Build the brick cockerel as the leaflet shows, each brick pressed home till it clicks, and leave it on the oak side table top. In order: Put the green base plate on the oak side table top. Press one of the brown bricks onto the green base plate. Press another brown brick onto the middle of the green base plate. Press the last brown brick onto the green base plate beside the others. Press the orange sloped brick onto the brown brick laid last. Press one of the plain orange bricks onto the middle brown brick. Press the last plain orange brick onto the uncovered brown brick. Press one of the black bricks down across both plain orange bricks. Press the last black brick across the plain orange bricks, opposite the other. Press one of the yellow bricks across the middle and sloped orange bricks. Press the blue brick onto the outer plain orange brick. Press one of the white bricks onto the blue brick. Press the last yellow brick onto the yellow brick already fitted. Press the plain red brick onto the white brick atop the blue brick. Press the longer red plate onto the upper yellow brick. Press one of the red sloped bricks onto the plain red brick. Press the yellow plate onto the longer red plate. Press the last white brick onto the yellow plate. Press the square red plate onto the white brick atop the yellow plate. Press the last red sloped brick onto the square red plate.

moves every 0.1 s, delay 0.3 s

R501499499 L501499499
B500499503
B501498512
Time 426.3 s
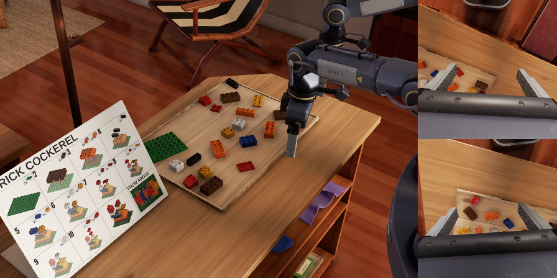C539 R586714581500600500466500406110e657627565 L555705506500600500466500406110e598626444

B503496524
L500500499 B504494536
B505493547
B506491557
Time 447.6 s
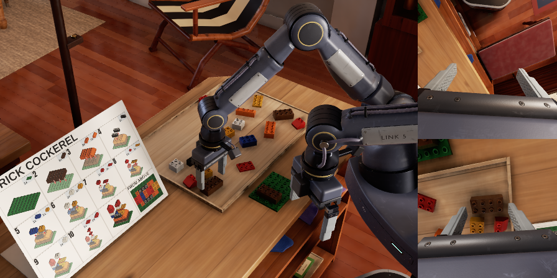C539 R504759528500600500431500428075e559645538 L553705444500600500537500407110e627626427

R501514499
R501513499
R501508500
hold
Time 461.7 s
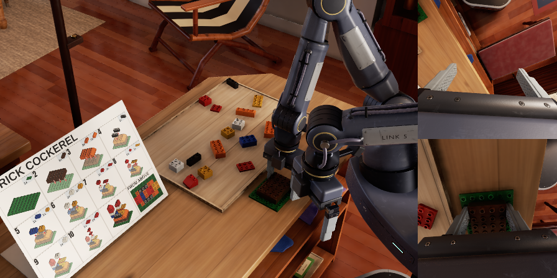C539 R555767533500600500579500438063e573635554 L553705444500600500537500407110e626626427

R501499500
hold
hold
hold
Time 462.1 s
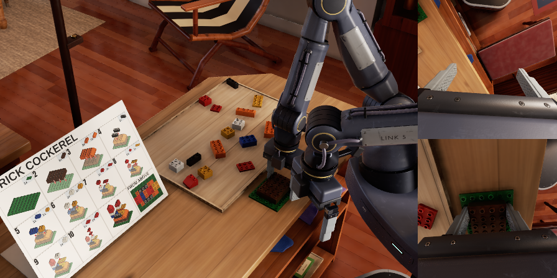C539 R554767533500600500579500438063e574635555 L553706444501600500537500407110e626626427

hold
R501498500
R501489500
R500480503
R497477516500497500500
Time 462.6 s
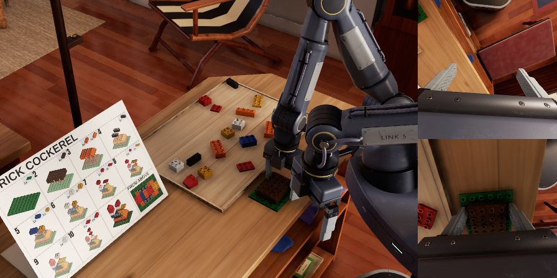C539 R555767533500600500579500438074e574635555 L553705444500600500537500407110e627626427

R493481532500495500500
R490487545500494500500
R489492551500494500500
R488494554500493500500
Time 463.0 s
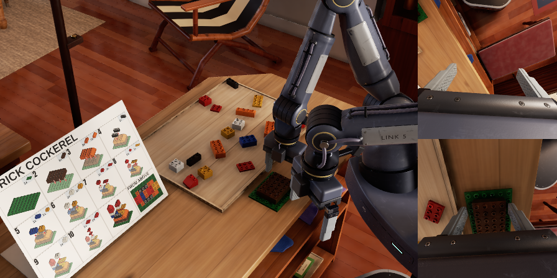C539 R554761534500600500579500439074e581632559 L553705444500600500537500407110e627626427

R488496554501492500500
R487497556501492500500
R488498555500492500500
R488498554500493500500
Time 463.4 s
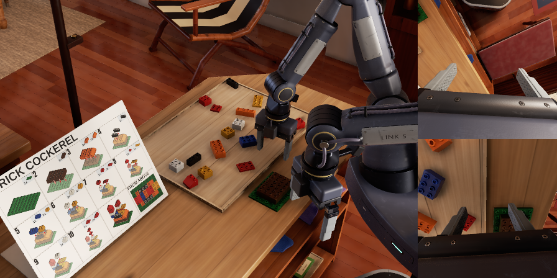C539 R549756556500600499585499447074e589631566 L553705444500600500537500407110e627626427

R488499554501493501500
R487499555501492501500
R488500553500492500500
R488502554500493500500
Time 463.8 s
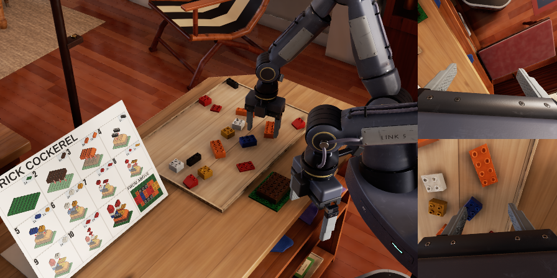C539 R544755579501600499590499456074e589634572 L553705444500600500537500407110e627626427

R489504553501493500500
R491508542501494501500
R493510531501496501500
R497507517
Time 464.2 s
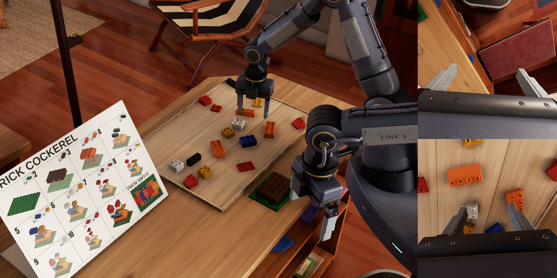C539 R538756603501600499594499467074e586640580 L553705444500600500537500407110e627626426

R500502506
R501499500500500500500
hold
hold
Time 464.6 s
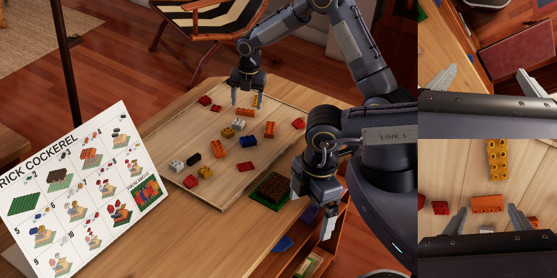C539 R535760617500600500596500473074e583647586 L553705444500600500537500407110e627626426

R501505499
R501511499
R501514499
R501513499
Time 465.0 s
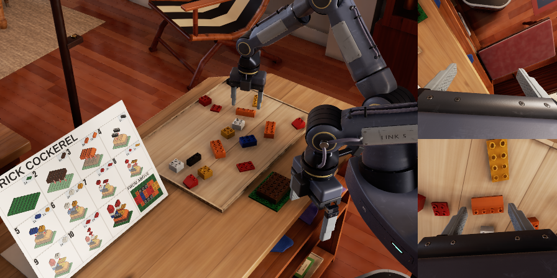C539 R535760617500600500596500473074e583647586 L553705444500600500537500407110e627626426

R501508499
hold
hold
R501498500500500501460
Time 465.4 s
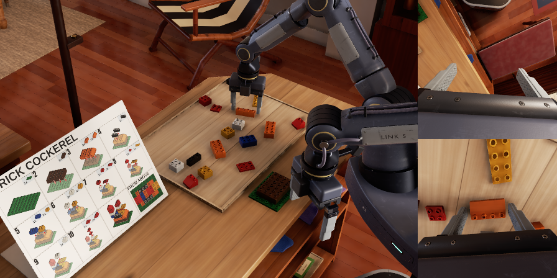C539 R535765617500600500596500473074e581650588 L553705444500600500537500407110e627626426

R501498500500500501460
R501499500500500500460
hold
R501499499500500500460
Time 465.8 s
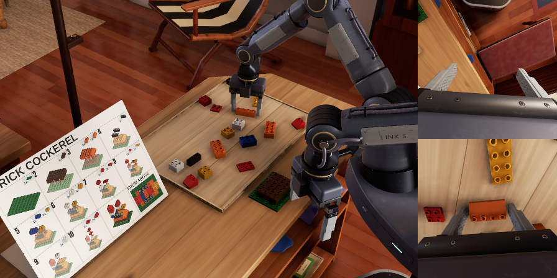C539 R535766617500600500596500473074e580650588 L553705444500600500537500407110e627626426

R502499499501500500490
R502498500501500500490
R501492500500500500490
R501486498
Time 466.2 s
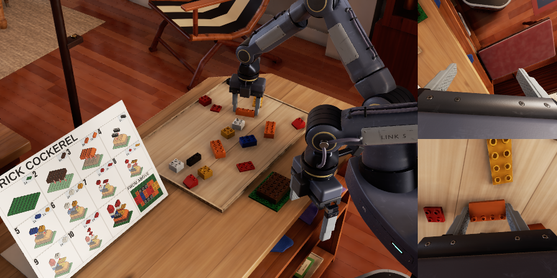C539 R535766617500600500596500473063e580650588 L553705444500600500537500407110e627626426

R504479488500502500500
R507476475500504500500
R510480463500505500500
R511487456500506500500
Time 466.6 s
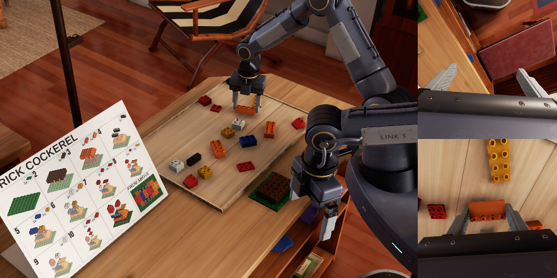C539 R535762616500600500596500472063e581649587 L553705444500600500537500407110e627626426

R512491451500506500500
R513493450499506500500
R514495450499507500500
R513497450500507500500
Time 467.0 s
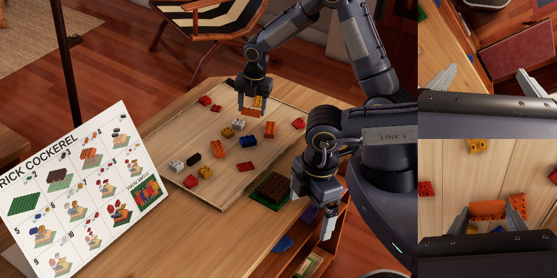C539 R538755600500600501594500465063e586639579 L553705444500600500537500407110e627626426

R513498450500506500500
R513499451499506500500
R513499450499506500500
R513500449500506500500
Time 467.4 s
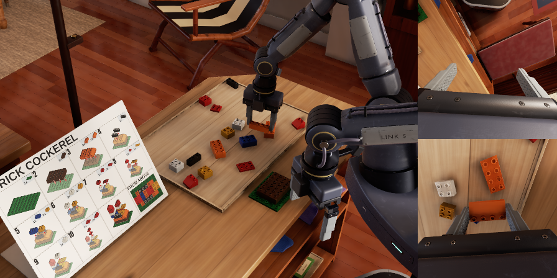C539 R543753579500600501590501456063e590633571 L553705444500600500537500407110e627626427

R513500450500507500500
R513501451499507500500
R513503450499507500500
R512505453499506500500
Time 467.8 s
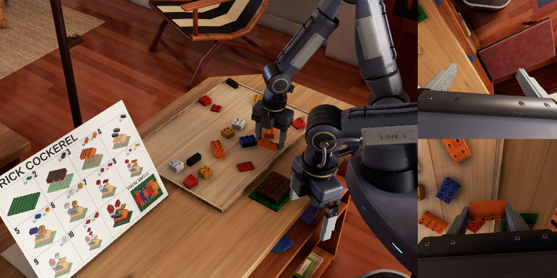C539 R548754558500600501586501448063e592630566 L553705444500600500537500407110e627626427

R511508460500505499500e481505491
R508510472500504500500
R505508485
hold
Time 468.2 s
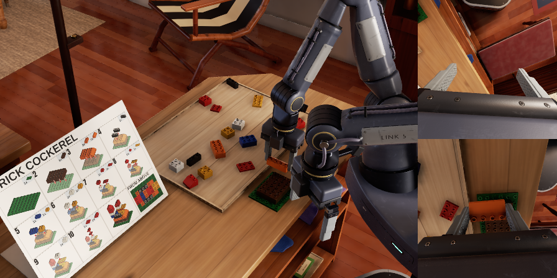C539 R553755538500600500580500441063e588630561 L553705444500600500537500407110e627626427

hold
hold
R500502500
R499505500
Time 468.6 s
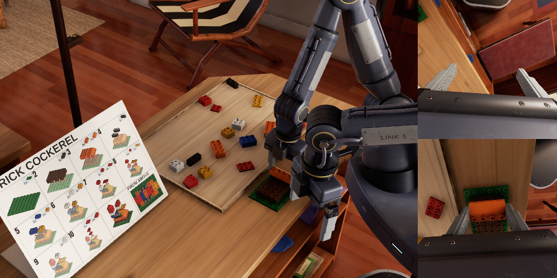C539 R555758532500600500579500438063e583631559 L553705444500600500537500407110e627626427

R500506500
R501505500
R501506500
R501508500
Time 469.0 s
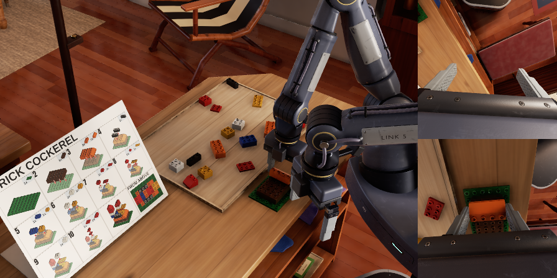C539 R554760532500600500579500438063e581632559 L553705444500600500537500407110e627626427

R501511500
R501514500
R501512500
R501512500
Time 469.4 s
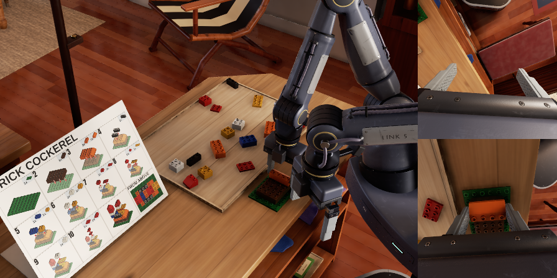C539 R554761533499600500579501438063e579633558 L553705444500600500537500407110e627626427

hold
hold
R501503501
R501500501500500500511
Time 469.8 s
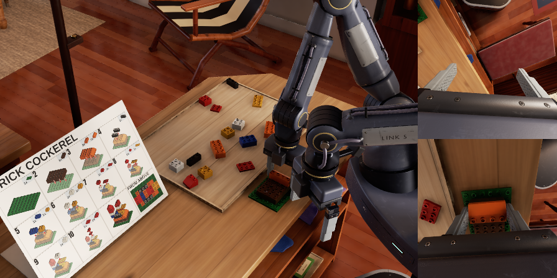C539 R554763532500600500579500438064e577634557 L553706444500600500537500407110e626626427

R501499501
hold
hold
hold
hold
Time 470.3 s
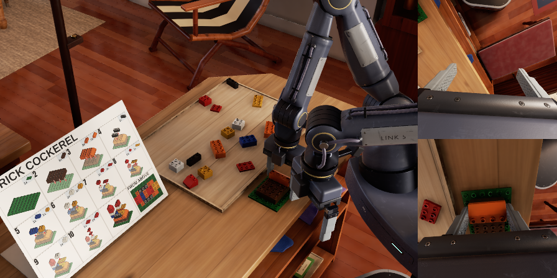C539 R554763533500600500579501438063e578634557 L553705444500600500537500407110e627626427

R501497500
R501487500
R499476501500501500500
R490475509500505500500
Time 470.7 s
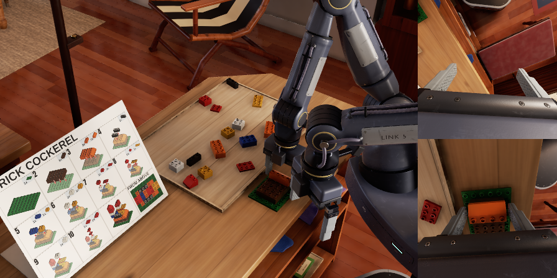C539 R554763533500600500579500438074e578634557 L553705444500600500537500407110e627626427

R478482518500510500500
R467489526500514500500
R462495530500516500500
R460499533500517500500
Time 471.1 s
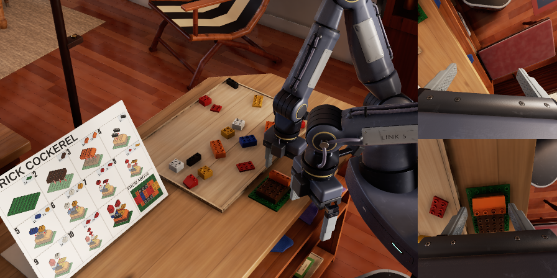C539 R553755534500600500577501436074e585630560 L553705444500600500537500407110e627626427

R460501532500517500500
R460502532500517500500
R460503532500517500500
R461505531501517501500
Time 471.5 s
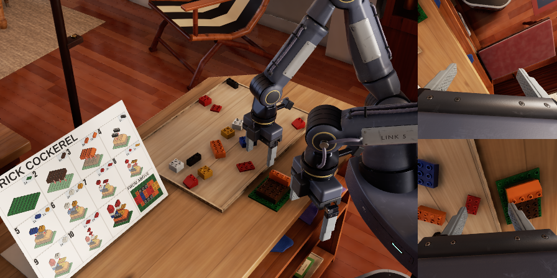C539 R537753546500600500561500421074e583633563 L553705444500600500537500407110e627626427

R462508530501516501500
R470512524500513501500
R479514517500510501500
R490509509
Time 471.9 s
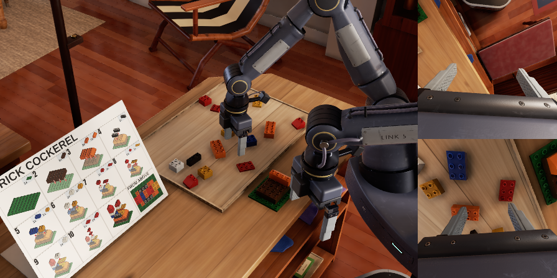C539 R520754560501600500539500408074e574639565 L553705444500600500537500407110e627626427

hold
hold
R501499499500500500500
hold
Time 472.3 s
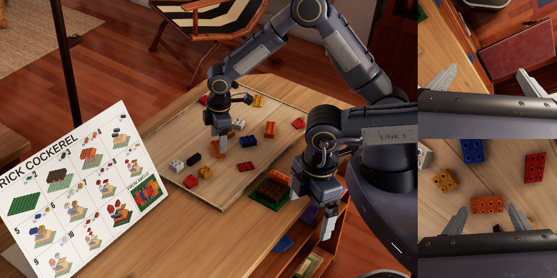C539 R510760568500600500525500403074e566646567 L553705444500600500537500407110e627626427

hold
hold
hold
R502498499
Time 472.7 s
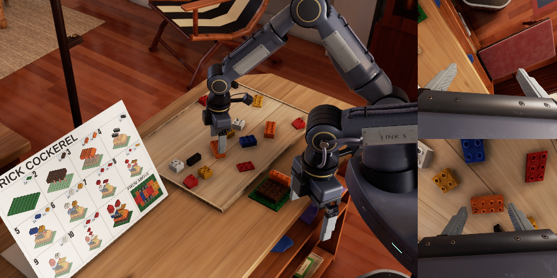C539 R510760568500600500525500403074e566646567 L553705444500600500537500407110e627626427

hold
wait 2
R501505500
R501512500
R501515500
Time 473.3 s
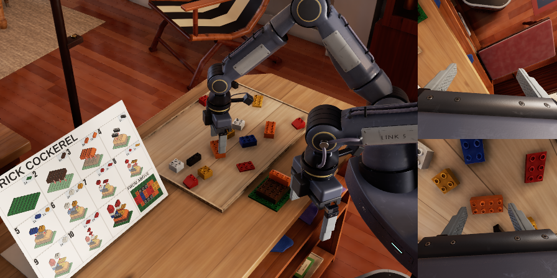C539 R510759568500600500525500403074e566646567 L553705444500600500537500407110e627626427

R501513500
R501507500
hold
R501499499
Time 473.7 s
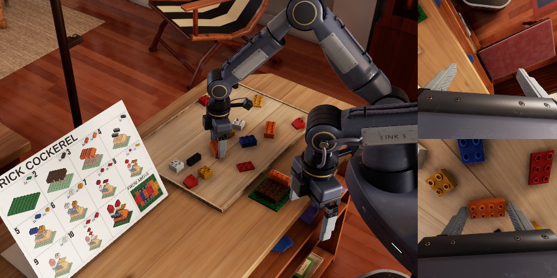C539 R510764568500600500525500403074e564648567 L553705444500600500537500407110e627626427

R501499499500500500460
R501499499500500500460
R501499500500500500460
hold
R501499500500500500460
R501499499500500500490
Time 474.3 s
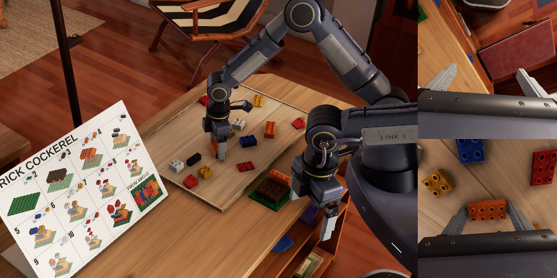C539 R510766568500600500525500403074e563649567 L553705444500600500537500407110e627626427

R501498499500500500490
R501495499500500500490
R503490498500499501500
R511483489500495501500
R521477479500490500500
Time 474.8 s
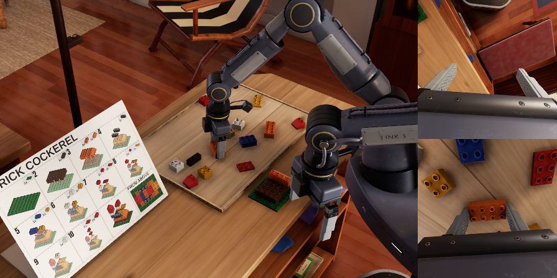C539 R510766568501600500525500403063e563650567 L553705444500600500537500407110e627626427

R529477470501486500500
R534481465500484500500
R537483462500483499500
R537485462500484499500
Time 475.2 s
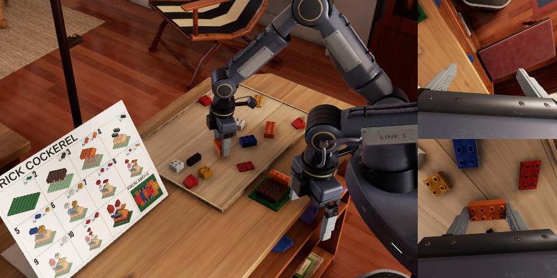C539 R512761565500600500530500405063e568644566 L553705444500600500537500407110e627626427

R538487460500484500500
R538490461500484500500
R539493460500483499500
R537498462500484499500
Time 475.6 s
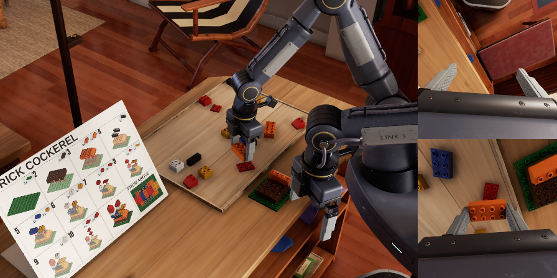C539 R529752548500600500554500416063e579635562 L553705444501600500537500407110e627626427

R529508470499487500500
R520515480499490500500e488505496
R511512490
hold
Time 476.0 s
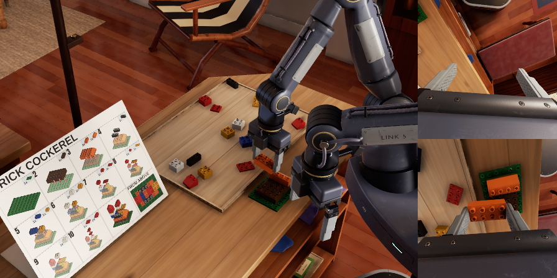C539 R544750531500600501573500431063e585630559 L553705444500600500537500407110e627626427

R501499500500500500500
R501499500
hold
R500502500
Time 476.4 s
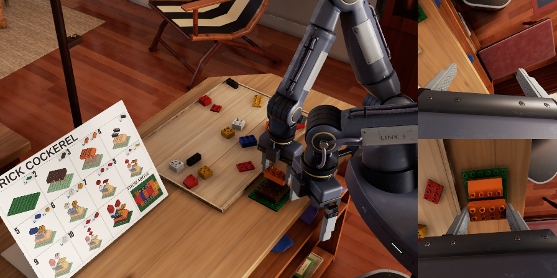C539 R549754526500600500578500438063e582631557 L553705444500600500537500407110e627626427

R499504500
R500508500
R501510500
R502509500
R502507500
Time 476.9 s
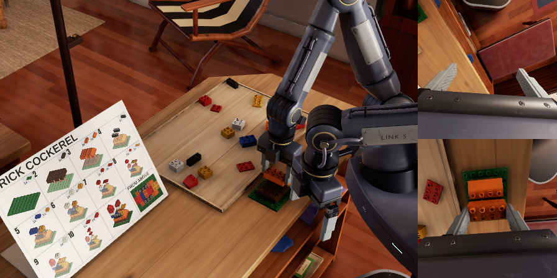C539 R549755526500600500578500438063e581632557 L553705444500600500537500407110e627626427

R502506501
R501505500
R500506500
R501508500
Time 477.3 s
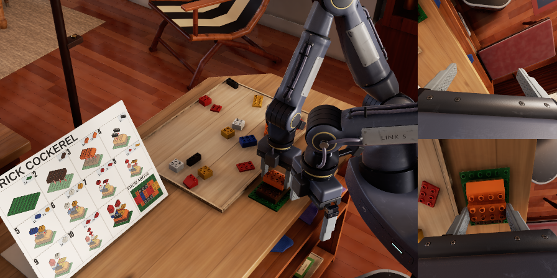C539 R549759526500600500578500438063e577634556 L553705444500600500537500407110e627626427

R501511500
R501514500
R501512500
hold
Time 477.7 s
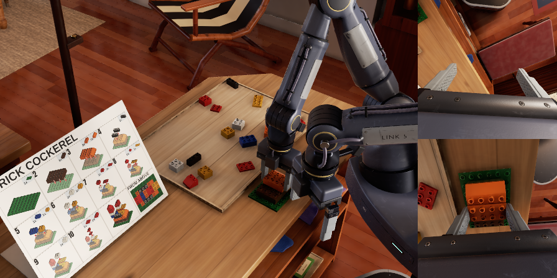C539 R549761526500600500578500438063e575634555 L553705444500600500537500407110e627626427

hold
hold
hold
hold
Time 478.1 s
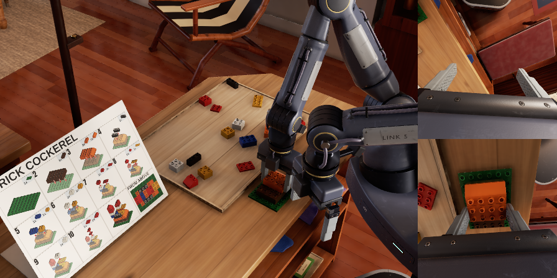C539 R549762526499600501578501438063e574635554 L553705444500600500537500407110e626626427

R501509501
R501511501
R501511501
hold
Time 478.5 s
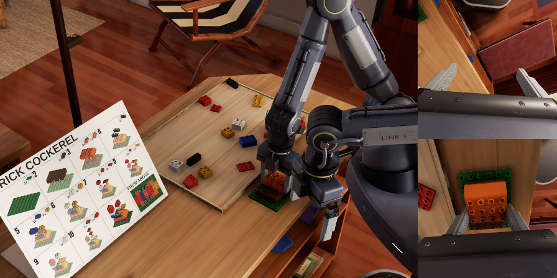C539 R549763526500600500578500438063e573635554 L553705444500600500537500407110e626626427

hold
R501504500
R501500500500500500511
R501499500
hold
